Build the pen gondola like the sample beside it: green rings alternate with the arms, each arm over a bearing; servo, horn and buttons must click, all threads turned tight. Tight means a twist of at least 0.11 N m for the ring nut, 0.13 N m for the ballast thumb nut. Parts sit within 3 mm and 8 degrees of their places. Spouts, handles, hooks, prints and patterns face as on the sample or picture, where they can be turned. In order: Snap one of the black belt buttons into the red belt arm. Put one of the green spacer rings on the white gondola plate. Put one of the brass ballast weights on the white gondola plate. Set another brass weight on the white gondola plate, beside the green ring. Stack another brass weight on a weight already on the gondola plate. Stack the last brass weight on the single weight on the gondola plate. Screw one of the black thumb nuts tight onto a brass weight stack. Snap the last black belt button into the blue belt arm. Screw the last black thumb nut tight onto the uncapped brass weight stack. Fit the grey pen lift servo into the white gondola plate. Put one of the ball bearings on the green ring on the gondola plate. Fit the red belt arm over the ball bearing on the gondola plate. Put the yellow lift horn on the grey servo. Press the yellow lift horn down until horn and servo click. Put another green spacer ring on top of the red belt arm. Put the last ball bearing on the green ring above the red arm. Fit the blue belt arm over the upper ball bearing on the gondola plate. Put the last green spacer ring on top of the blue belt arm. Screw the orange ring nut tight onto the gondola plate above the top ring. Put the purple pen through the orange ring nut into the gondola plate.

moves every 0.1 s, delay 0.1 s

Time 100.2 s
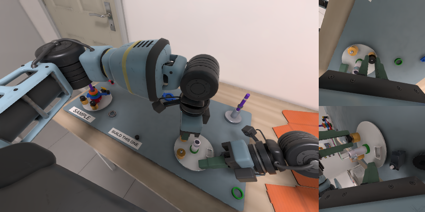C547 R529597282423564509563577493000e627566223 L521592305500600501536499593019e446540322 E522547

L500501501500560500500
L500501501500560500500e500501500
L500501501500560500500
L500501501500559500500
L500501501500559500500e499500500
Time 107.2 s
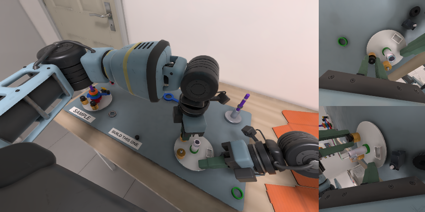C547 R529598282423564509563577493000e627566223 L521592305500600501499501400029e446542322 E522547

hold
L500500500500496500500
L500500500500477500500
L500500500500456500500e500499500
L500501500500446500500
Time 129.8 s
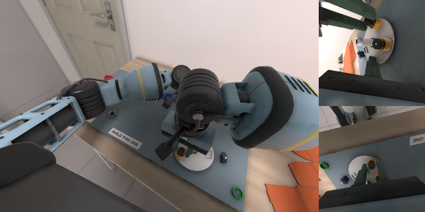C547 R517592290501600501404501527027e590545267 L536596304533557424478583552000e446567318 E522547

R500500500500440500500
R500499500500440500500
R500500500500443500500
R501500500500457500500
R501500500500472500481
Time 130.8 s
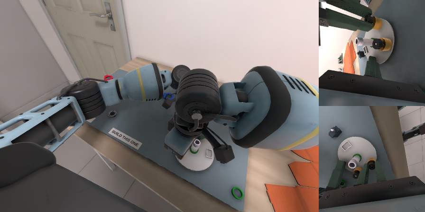C547 R517592290501600500436501423019e590544267 L536596304533556424478583552000e446567318 E522547

hold
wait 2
R500500500500525500500
R500500500500549500500
R500500500500559500500
R500500500500560500500e501497500
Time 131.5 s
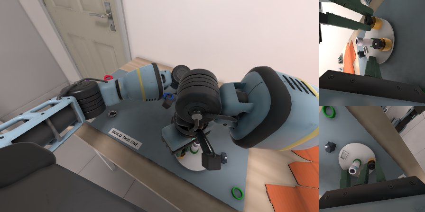C547 R517592290501600500405501470019e590544267 L536596304533556424478583552000e446567318 E522547

R500500500500560500500
R500500500500559500500
R500500500500559500500
R500500500500560500500
R500500500500560500500
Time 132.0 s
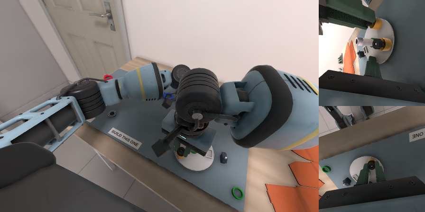C547 R517592290501600500431501572019e590544267 L535596304533557424478583552000e446567318 E522547

R500500500500560500500
R500500500500560500500
R500500500500559500500
R500500500500559500500
R500500500500560500500
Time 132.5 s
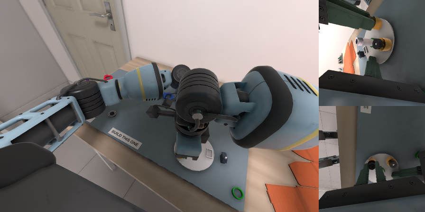C547 R517592290501600500534499594019e590544267 L535596304533557424478583552000e446567318 E522547

R500500501500560500500
R500500501500560500500e500497500
R500500501500560500500
R500500500500560500500
R501500500500560499500
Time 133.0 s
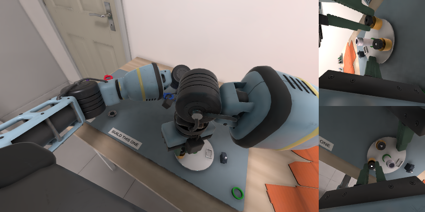C547 R517592290501600500599499510019e590544267 L536596304533557424478582552000e446567318 E522547

R501500500500559500500
R501500500500559500500
R501500500500560500500
R500500501500560500500
R500500501500557500500
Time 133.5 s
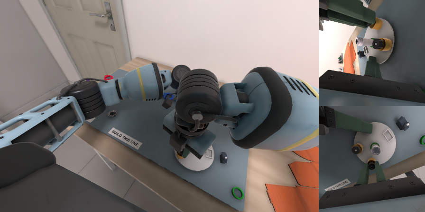C547 R517592290501600500554500416019e590545267 L536596304533557424478582552000e446567318 E522547

R500500501500544500500
R501500500500528500510
R501500500500515500508
R500500500500506500500
hold
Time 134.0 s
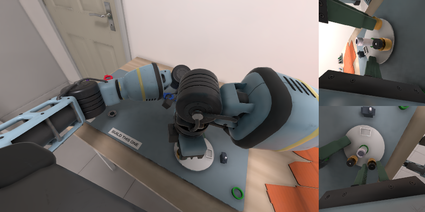C547 R517592290501600500508500400027e590545267 L536596304533557424478583552000e446567318 E522547

R500500500500496500500
R500500500500475500500
R500500500500453500500e500496500
R500500500500443500500
R500500500500441500500
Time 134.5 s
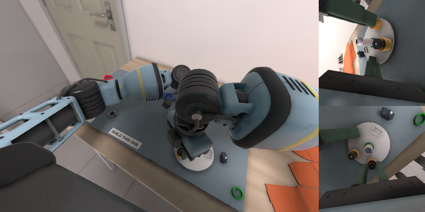C547 R517592290501600501561500421027e590544267 L536596304533557424478582552000e446567318 E522547

R500501500500440500500
R500500500500440500500
R500500500500440500500
R500500500500441500500
R500500501500441500500
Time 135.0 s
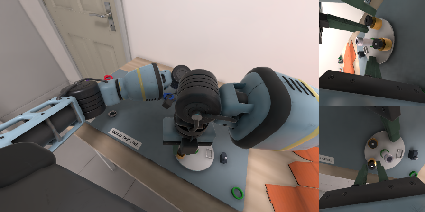C547 R517593290502600501598498519027e590545267 L536596304533556424478583552000e446567318 E522547

R500500501500440500500e500497500
R500500500500440500500
R501500500500440500500
R501501500500440500500
R500500500500441500500
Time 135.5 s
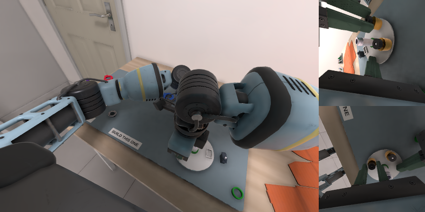C547 R517593290501600501526499597027e590544267 L536597304533556424478583552000e446567318 E522547

R500500500500441500500
R500500500500440500500
R500500500500440500500
R500500500500441500500e500496500
R501500500500441500500
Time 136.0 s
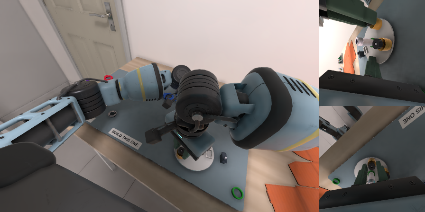C547 R516593290501600501425500566027e590544267 L536597304533556424478583552000e446567318 E522547

R501500500500440500500
R500500500500440500500
R500500501500441500500
R500500501500441500500
R500501500500443500500
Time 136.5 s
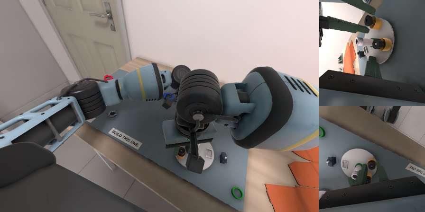C547 R517593291500600501407501462027e590544267 L536597304533556424478583552000e446567318 E522547

R500501500500456499500
R500500500500472499482
R500500500500485500500
R500500500500494500500
hold
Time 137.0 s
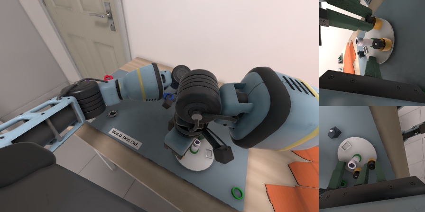C547 R517593290501600500436501423019e590544267 L536597304533556424478583552000e446567318 E522547

hold
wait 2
R500500500500524500500
R500500500500549500500e501497500
R500500500500559500500
R500500500500560500500
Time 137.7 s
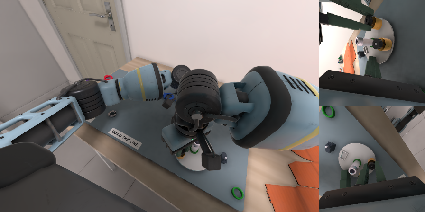C547 R517592290501600500404501470019e590543267 L536596304533556424478583552000e446567318 E522547

R500500500500560500500
R500500500500559500500
R500500500500559500500
R500500500500560500500
R500500500500560500500
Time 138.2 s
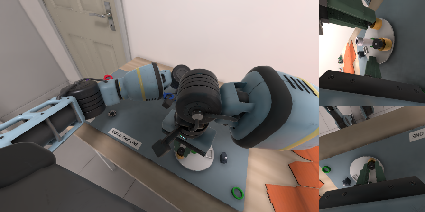C547 R517592290501600500431500573019e590544267 L536596304533557424478583552000e446567318 E522547

R500500500500560500500
R500500500500560500500
R500500500500559500500
R500500500500559500500e500497500
R500500500500560500500
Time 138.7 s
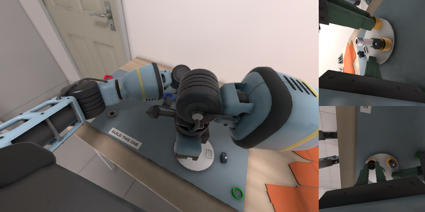C547 R517592290501600500534499594019e590544267 L536596304533557424478582552000e446567318 E522547

R500500500500560500500
R500500501500559500500
R500500501500559500500
R500500501500560500500
R500500500500560500500
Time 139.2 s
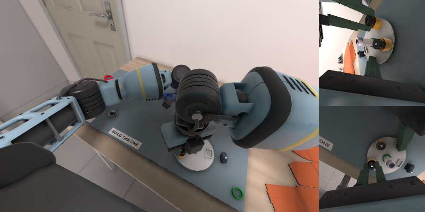C547 R517593290501600500599499511019e590545267 L536596304533557424478582552000e446567318 E522547

R500500500500560500500
R501500500500560500500
R501500500500560500500
R501500500500559500500e500498500
R500500501500557500500
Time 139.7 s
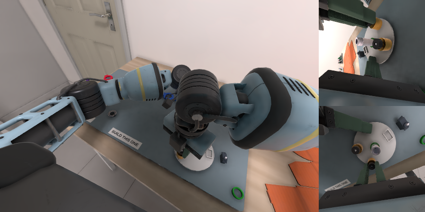C547 R517593290501600501554500416019e590545267 L536596304533556424478583552000e446567318 E522547

R500500501500544500500
R500500501500528500510
R501500500500514500508
R500501500500506500500
hold
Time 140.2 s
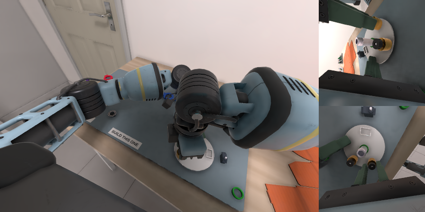C547 R517593290501600500508500400027e590545267 L536596304533557424478583552000e446567318 E522547

R500500500500496500500
R500500500500475500500
R500500500500453500500
R500500500500443500500
R500500500500441500500
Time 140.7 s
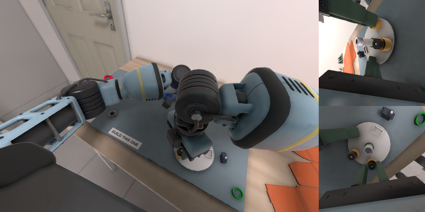C547 R517593290501600500561500420027e590545267 L536596304533556424478583552000e446567318 E522547

R500500500500440500500
R500500500500440500500e500496500
R500500500500440500500
R501500500500440500500
R501501500500441500500
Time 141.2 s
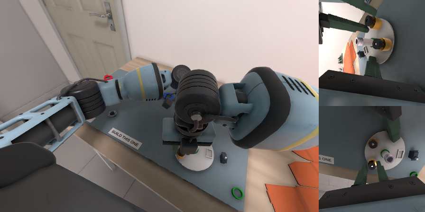C547 R517593290501600501598498520027e590544267 L536596304533556424478583552000e446567318 E522547

R500500501500441500500
R500500500500440500500
R500500500500440500500
R500500500500441500500
R500500500500441500500
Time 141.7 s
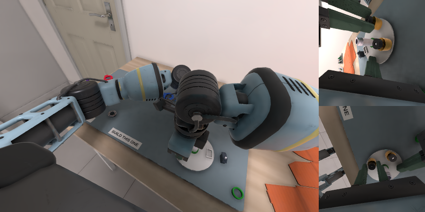C547 R517593290501600501526499597027e590545267 L536596304533556424478583552000e446567318 E522547

R500500500500440500500e500496500
R501500501500440500500
R501500501500440500500
R500500500500441500500
R500500500500441500500
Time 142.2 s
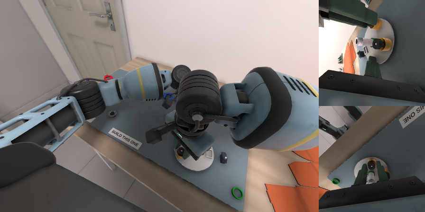C547 R517593290501600501425500566027e590544267 L536596304533556424478583552000e446567318 E522547

R500500500500440500500
R500500500500440500500
R500500500500440500500
R500500500500440500500e500497500
R500501500500443500500
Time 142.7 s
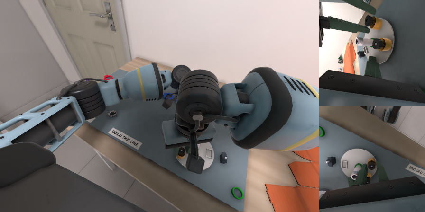C547 R517593290501600501408501461027e590544267 L536596304533556424478583552000e446567318 E522547

R500500500500457500500
R500500500500472500482
R500500500500485500500
R500500500500494500500
hold
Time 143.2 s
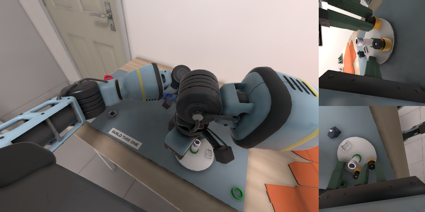C547 R517593290501600500436501423018e590544267 L536596304533556424478583552000e446567318 E522547

hold
R500500500500525500500
R500500500500550500500
R500500500500559500500
R500500500500559500500
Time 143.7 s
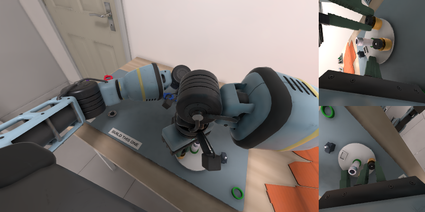C547 R517593290501600501404501471018e590544267 L536596304533556424478583552000e446567318 E522547

R500500500500559500500e500498500
R500500500500559500500
R500500500499560500500
R500500500499560500500
R500501500500560500500
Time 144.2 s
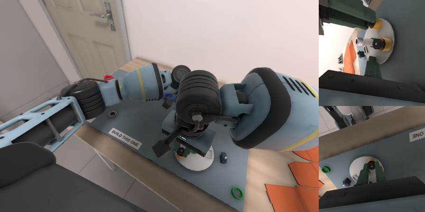C547 R517593290501600500431500572018e590544267 L536597304533556424478583552000e446567318 E522547

R500501500500560500500
R500501500500560500500
R500501500500559500500e501498500
R500501500500559500500
R500501500500560500500
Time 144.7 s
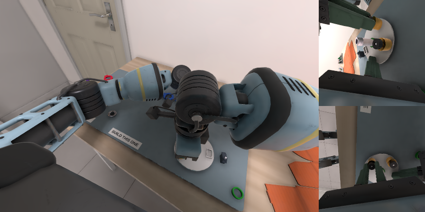C547 R517593290502600501534499594018e590544267 L536596304533556424478583552000e446567318 E522547

R500501500500560500500
R500501501500560500500
R500501501500560500500
R500501501500559500500
R500501501500559500500
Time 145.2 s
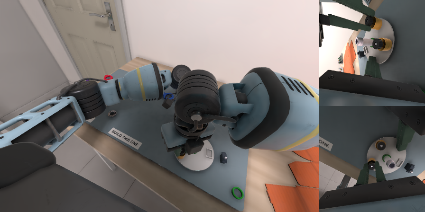C547 R517593290502600500599498511018e590545267 L536596304533557424478582552000e446567318 E522547

R500501501500560500500
R500501501500560500500e500498500
R500501501500560500500
R500501501500560500500
R500501501500557500500
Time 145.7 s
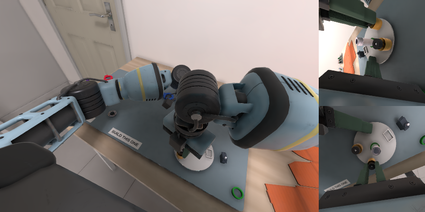C547 R517593290501600500554499416018e590545267 L536596304533557424478582552000e446567318 E522547

R500501501500544500500
R500501500500528500510
R500501500500515500509
R500500501500506500500
hold
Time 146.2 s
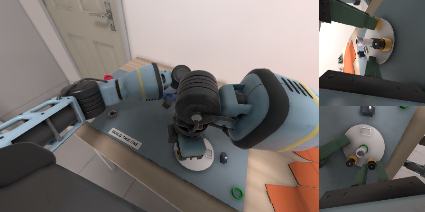C547 R517593290501600500508500400027e590546267 L536596304533556424478583552000e446567318 E522547

R500500500500496500500
R501500500500477500500
R501500500500456500500
R500500500500446500500
R500500500500444500500
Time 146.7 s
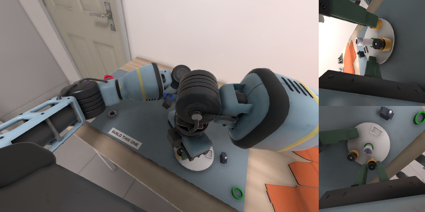C547 R517593290501600500558499419027e590546267 L536596304533556424478583552000e446567318 E522547

R500500500500444500500
R500500500500444501500e500496500
R500500500500444501500
R500500500500444500500
R500500500500444500500
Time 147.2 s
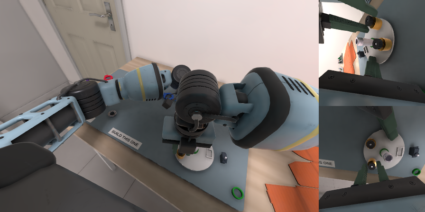C547 R517593290501600500600499509027e590545267 L536596304533556424478583552000e446567318 E522547

R500500500500443500500
R501501500500444500500
R500501500500444500500
R500500501500444501500
R500500501500444501500e502497499
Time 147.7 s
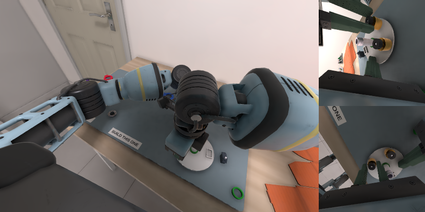C547 R517593290501600500541499591027e590545267 L536596304533556424478583552000e446567318 E522547

R501500500500444500500
R500500500500444500500
R500500500500444500500
R500500500500443500500
R500500500500443500500
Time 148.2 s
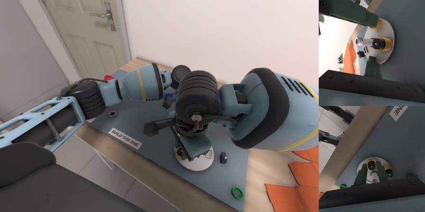C547 R517593290501600500442500581027e590545267 L536597304533556424478583552000e446567318 E522547

R500500500500444500500
R500500500500444500500
R500500500500444500500
R500500500500444500500e501497500
R500500500500444500500
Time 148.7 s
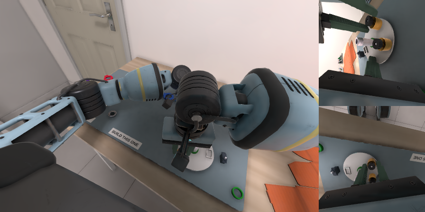C547 R517593290501600501401501490027e590544267 L536596304533556424478583552000e446567318 E522547

R501500500500444500500
R500500501500446500500
R500500500500458500500
R500500500500473500481
R500500500500486500500
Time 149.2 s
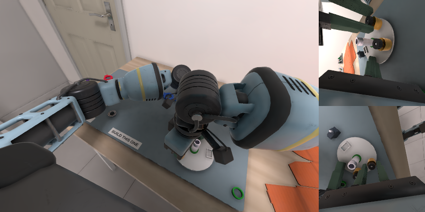C547 R517593290501600501441501419025e590544267 L536596304533556424478583552000e446567318 E522547

R500500500500494500500
R500500500
hold
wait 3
R500500500500523500500
R500500500500546500500
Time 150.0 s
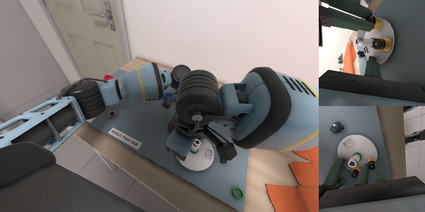C547 R517593290501600501442501419019e590544267 L536596304533556424478583552000e446567318 E522547

R500500500500554500500e500498500
R500500500500555500500
R500500500500555500500
R500500500500555500500
R500500500500555500500
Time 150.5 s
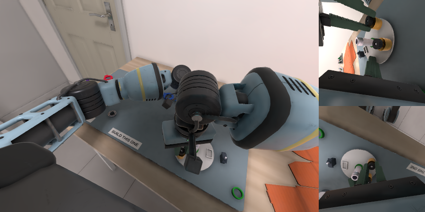C547 R517593290501600501400501506019e590544267 L536596304533556424478583552000e446567318 E522547

R500501500500555500500
R500501500500555500500
R500501500500555500500e500498500
R500501500500556500500
R500501500500556500500
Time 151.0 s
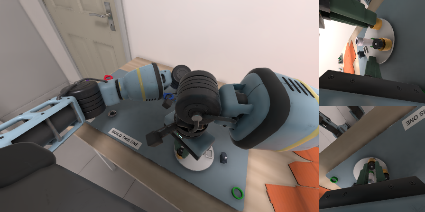C547 R517593290501600501453500589019e590544267 L536596304533557424478582552000e446567318 E522547

R500501500500555500500
R500501500500555500500
R500501500500555500500
R500501501500555500500
R500501501500555500500 L500502501
